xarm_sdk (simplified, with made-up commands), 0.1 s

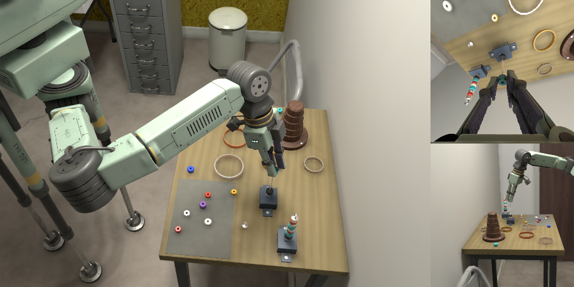R 745 137 155, 34 3 -94, -11 99 0, 18. Base. Camera 911 -391 875, -34 54 -77, 84 54 1
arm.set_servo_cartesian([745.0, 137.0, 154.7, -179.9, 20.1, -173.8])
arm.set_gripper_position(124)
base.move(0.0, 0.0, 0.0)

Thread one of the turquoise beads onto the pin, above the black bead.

arm.set_servo_cartesian([745.1, 137.0, 143.6, -179.9, 20.1, -173.8])
arm.set_gripper_position(98)
